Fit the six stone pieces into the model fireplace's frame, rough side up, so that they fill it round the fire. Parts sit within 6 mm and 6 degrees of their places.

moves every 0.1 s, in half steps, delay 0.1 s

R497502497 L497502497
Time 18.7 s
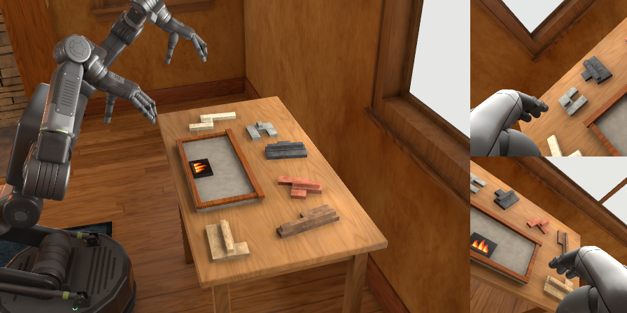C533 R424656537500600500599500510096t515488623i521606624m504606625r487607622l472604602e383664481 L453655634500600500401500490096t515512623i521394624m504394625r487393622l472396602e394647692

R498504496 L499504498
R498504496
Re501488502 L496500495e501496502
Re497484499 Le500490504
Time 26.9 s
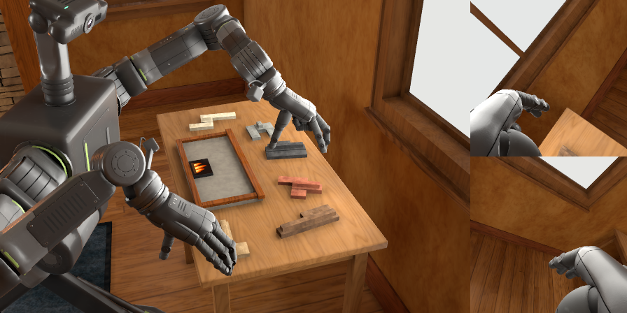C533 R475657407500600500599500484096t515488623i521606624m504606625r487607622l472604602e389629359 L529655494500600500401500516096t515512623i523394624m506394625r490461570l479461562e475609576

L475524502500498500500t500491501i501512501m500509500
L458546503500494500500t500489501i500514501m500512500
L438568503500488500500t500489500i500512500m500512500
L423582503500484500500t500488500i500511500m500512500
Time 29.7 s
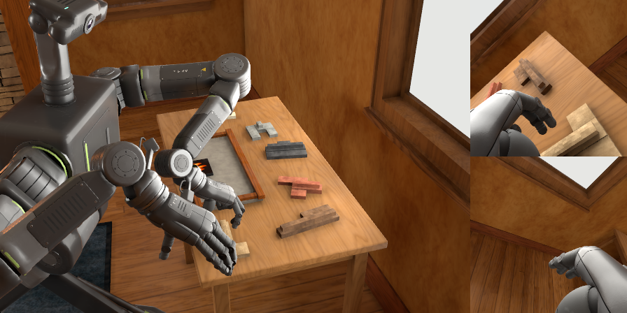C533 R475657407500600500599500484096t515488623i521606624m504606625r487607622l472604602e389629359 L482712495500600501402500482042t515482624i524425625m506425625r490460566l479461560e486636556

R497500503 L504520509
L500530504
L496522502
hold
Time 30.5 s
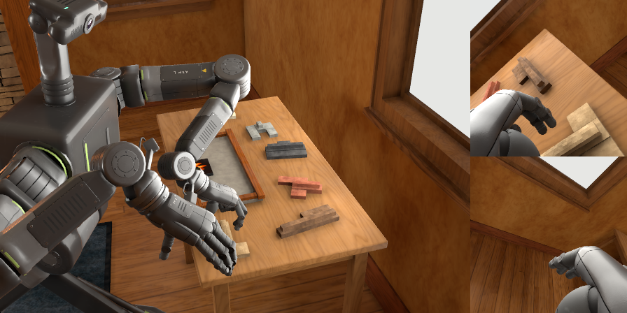C533 R475657407500600500599500484096t515488623i521606624m504606625r487607622l472604602e389629359 L484717496500600500402500481041t515481624i524425625m506425625r490460566l479461560e486638557

L496528500t500489500i500511500m500511500
L496520502t500490500i500512500m500511500
L496512502t500499500i500501500m500501500
Lt500494498i499502499m500502499r500500498l500500498
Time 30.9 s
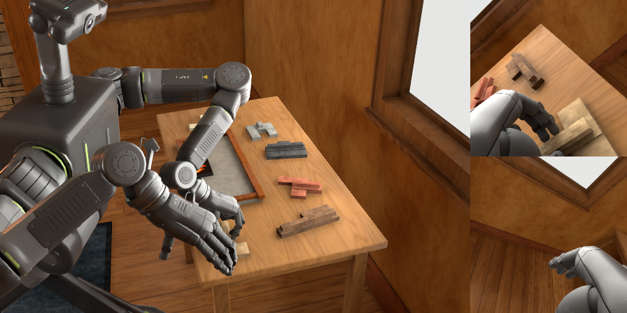C533 R475657407500600500599500484096t515488623i521606624m504606625r487607622l472604602e389629359 L484723495501600500402501481014t515468624i524439626m506439626r490460566l479461560e486643556

Lt501486494i498505497m500506496r500500497l500500497
Lt502481493i498509497m500509496r500500497
Li499509497r500500497l501500497
Lt502483494i499510497m499510496r500500497
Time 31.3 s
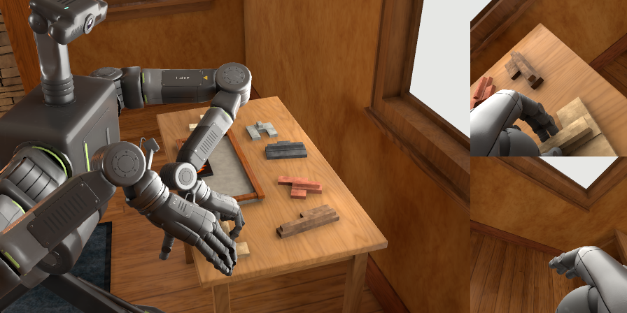C533 R475657407500600500599500484096t515488623i521606624m504606625r487607622l472604602e389629359 L484723495500600500402500481011t515465623i523439625m507439624r490460564l479461557e486643556

Lr500500497l501499498
Lt502482494r500500497l500500498
Ll500500498
Lr500499497l500500498
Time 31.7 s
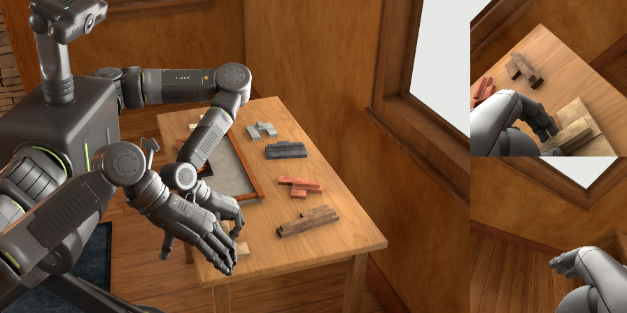C533 R475657407500600500599500484096t515488623i521606624m504606625r487607622l472604602e389629359 L484723495500600500402500481011t515465623i523439625m506439624r490460560l479460554e486643556

hold
L496500502
L496486502r500499499l500499499
L494468502
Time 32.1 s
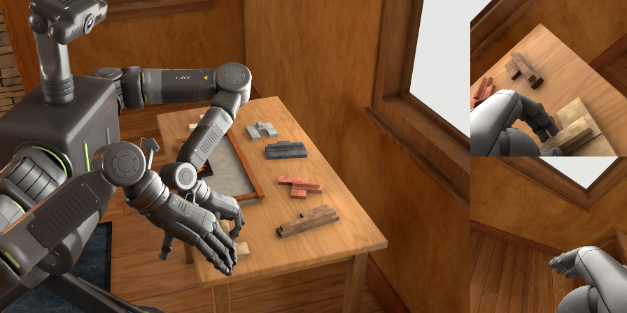C533 R475657407500600500599500484096t515488623i521606624m504606625r487607622l472604602e389629359 L484723495500600500402500481011t515465623i523439625m506439625r490459558l479460553e486643556

L495440509
L494422522500496500500r499499499l500499499
L491434550500476500500
L487458577500454500500e489476550
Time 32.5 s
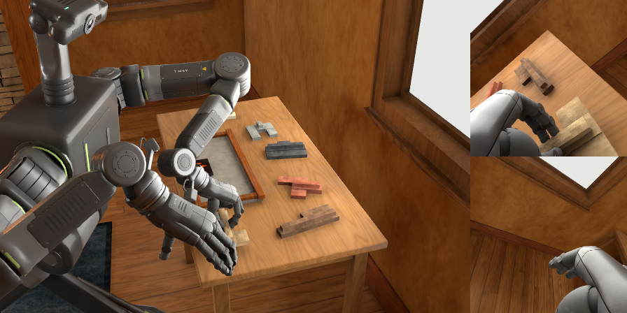C533 R475657407500600500599500484096t515488623i521606624m504606625r487607622l472604602e389629359 L484712498501600499402500480011t515465624i523439625m506440624r490458557l478459552e485635560

L488484584501444502500e490476541
L489496581501440502500e490482541
L489500576500440500500e488478533
L488502575500440500500e488484538
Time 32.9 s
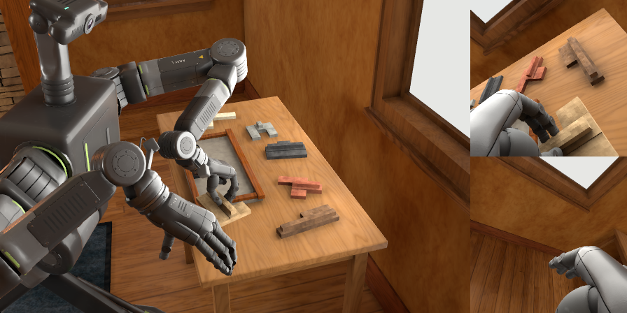C533 R475657407500600500599500484096t515488623i521606624m504606625r487607622l472604602e389629359 L482706514500600499416500445011t516466624i523440625m506440624r490458556l478458551e483630568

L490502572501440502500e486484534
L490502567501440502500e486482532
L491500565500440500500e484492539
L491500565500440500500e483506546
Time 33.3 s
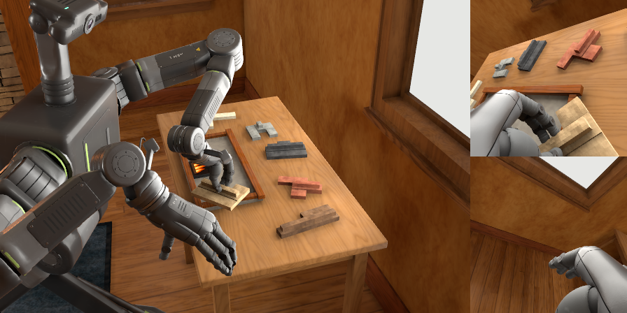C533 R475657407500600500599500484096t515488623i521606624m504606625r487607622l472604602e389629359 L481706529500600499448500415011t516466624i523440625m506440624r490458556l478458551e480625575

L491502565500442500500
L492500562500442500500t501482493r500499499
L490500563501442502500
L489500561501442502500
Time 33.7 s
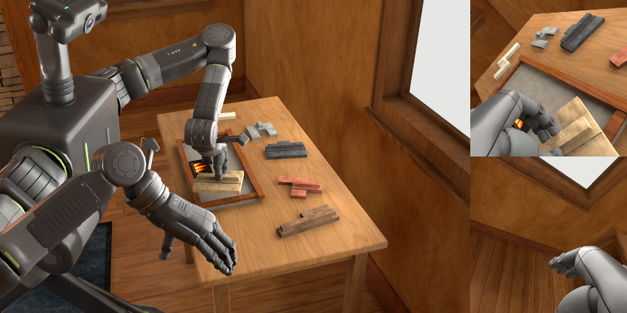C533 R475657407500600500599500484096t515488623i521606624m504606625r487607622l472604602e389629359 L480706543501600499490500401011t515466624i523440625m506440624r490458556l478458551e475626588

L490500563500442500500
L492500562500442500500
L492500562500442500500e471510539
L492500562500442500500e472508532
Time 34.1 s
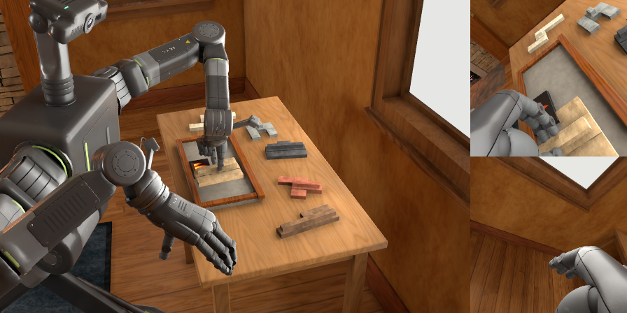C533 R475657407500600500599500484096t515488623i521606624m504606625r487607622l472604602e389629359 L478706556500600499533499406011t515465624i523440625m506440624r490457556l478458551e467629601

L492500562502442499500
L492498562500442500500
L491498565500442500500
L492500567500442500500
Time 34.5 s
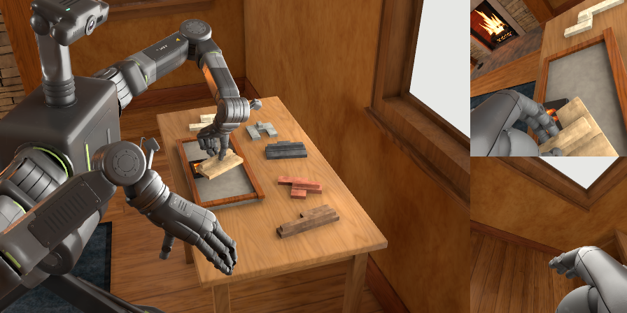C533 R475657407500600500599500484096t515488623i521606624m504606625r487607622l472604602e390629359 L477706569500600500570499428011t515465624i523440625m506440624r490457556l478458551e456631613

L490500567503442501500
L491498569503442501500
L491498571500442500500
L490498572500442500500
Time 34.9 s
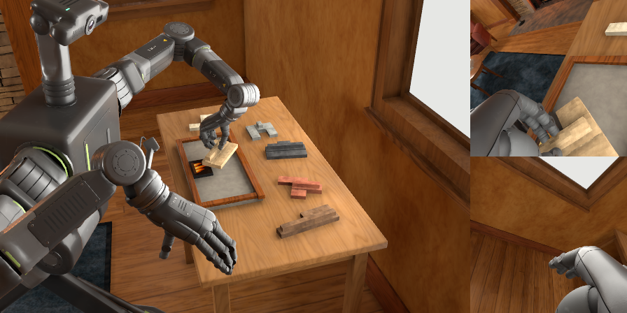C533 R475657407500600500599500484096t515488623i521606624m504606625r487607622l472604602e390629359 L476707584500600500594500465011t515465624i523440625m506440624r490457556l478458551e442636623

L488498579500442500500
L489500581500444500500
L487508582502452499500e494498502
L489520576502464499500
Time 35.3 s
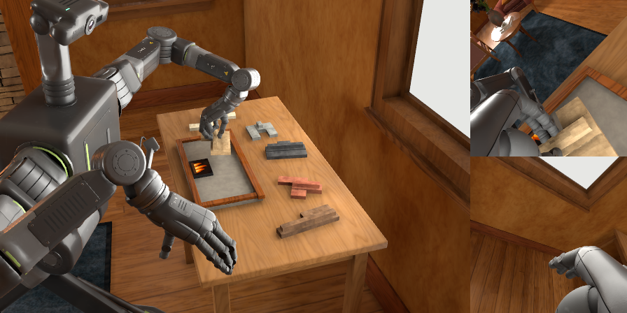C533 R475657407500600500599500484096t515488623i521606624m504606625r487607622l472604602e390629359 L474707600500600499600500508011t515465624i523440625m506440624r490457556l478458551e427641629

L491530554502480499500
L492536527
L495520509
hold
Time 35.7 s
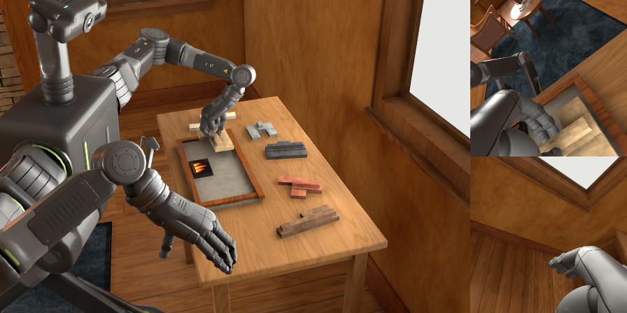C533 R475657408500600500599500484096t515488623i521606624m504606625r487607622l472604602e389629359 L473713612500600500597500525011t515465624i523440625m506440624r490457556l478458551e423642630

L495496498
hold
hold
L497498499
